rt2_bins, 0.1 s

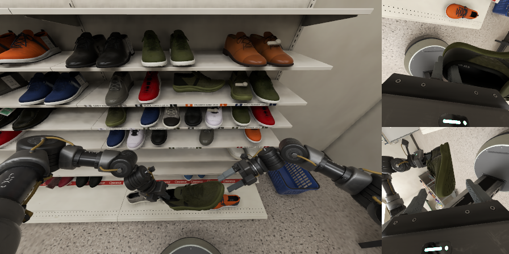R 371 -147 838, -27 83 -50, -7 -53 -85, 93. L 364 121 705, -4 -42 -91, -8 -90 42, 13. Base. Head 0 42. Camera 135 0 1374, 74 0 -67, 0 -100 0

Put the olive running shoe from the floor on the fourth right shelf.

0 125 137 123 128 128 128 39 128 128 128 128 128 128 254 128 128 128 128 128
